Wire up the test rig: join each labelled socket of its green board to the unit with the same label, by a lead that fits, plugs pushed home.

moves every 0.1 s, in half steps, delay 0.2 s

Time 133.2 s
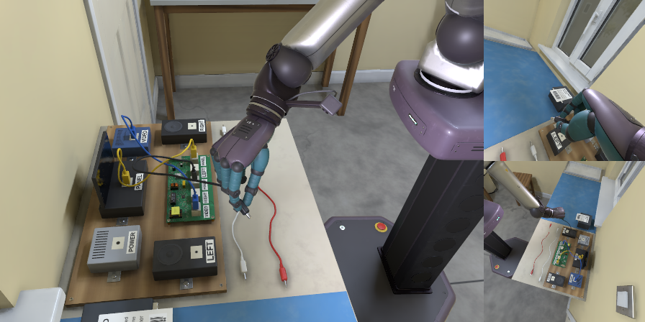C542 R503613352494596472435476428001t516536624i516558625m506545563r490542556l478542551e576503393

R356498518528464552500t502516495i502486495e435562475
R359504517527464552500t502518494i502483494e429570478
R372518515527464552500t502519493i503481492e428576481
R388534512525466551500t502521491i504479490e431578487
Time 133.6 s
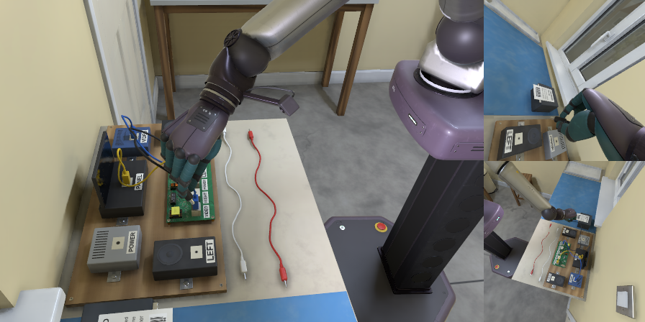C542 R479610355470594485460474412000t516537624i516558625m506545563r490543556l478542551e568509391

R412560510523466548500
R432582508522470546500i504479491
R452598504521472543500
R465604505520474541500
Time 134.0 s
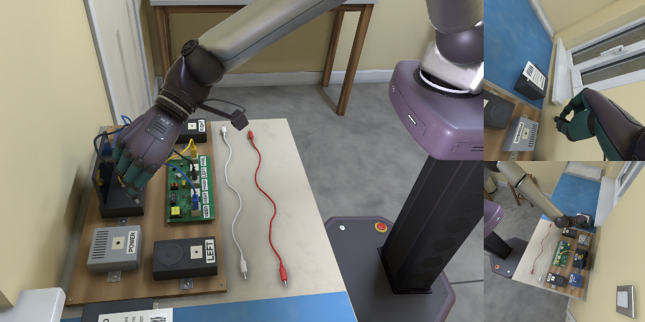C542 R458614357447584490486480403000t516537624i517558625m506545563r490543556l478542551e557522388

R474600502518476534500
R480590504514482526500t502514495i502485494
R488572504509488518500t501508498i501490497m500500499
R495552502504492512500
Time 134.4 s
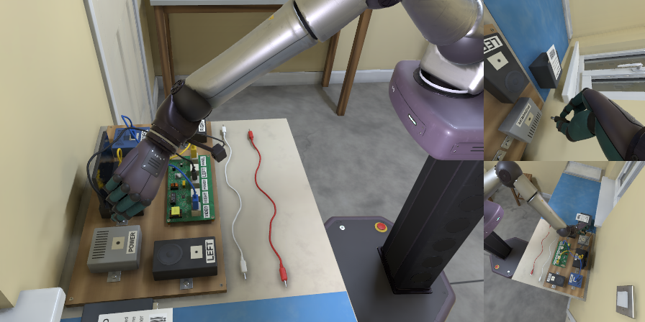C542 R450631357430571490505491401000t516538624i516558625m506545563r490543556l478542551e548536386

R499532502
R502518501
R502510501
R502504501
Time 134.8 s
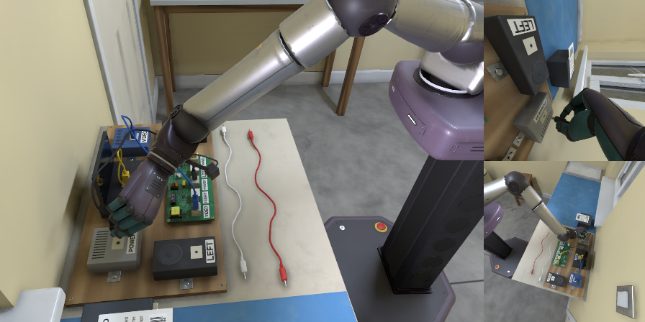C542 R448641357425565489512496401001t516536625i516558625m506545562r490543556l478542551e544545386

hold
hold
R501498503
hold
